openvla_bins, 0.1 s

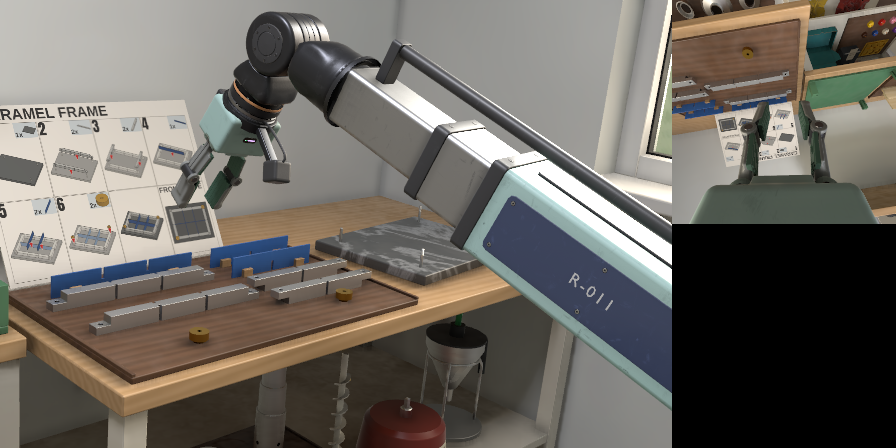R -167 -37 1129, -50 71 50, -72 -2 -70, 38. Base. Camera 521, 9 -96 -26

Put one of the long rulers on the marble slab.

124 128 143 143 114 99 101 128 128 128
